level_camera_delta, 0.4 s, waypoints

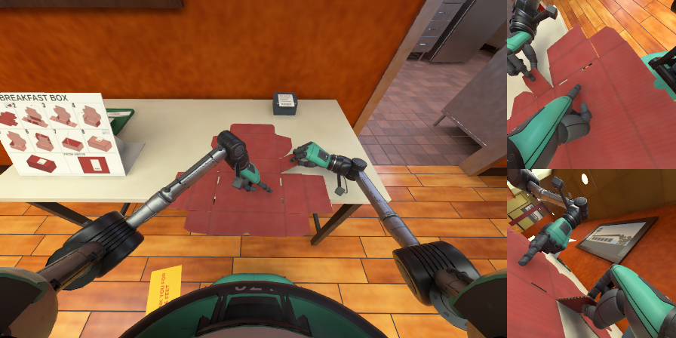R 148 497 440, -69 60 41, -60 -79 14, 0, tips 15 29 123, 19 40 121, 6 44 65, -10 41 57, -21 41 52. L -46 525 317, -43 90 -2, -89 -43 -16, 0, tips 26 -84 88, 28 -150 87, 5 -40 63, -10 -38 58, -21 -38 54. Base. Head 0 48. Camera 1349, 0 79 62, 100 0 0

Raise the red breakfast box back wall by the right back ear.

R494500516500494500500t504531487i505477484m500501498r499501499l500500499 L499504505499494505500t501500500i498510514r500500501l501500500 B500500500
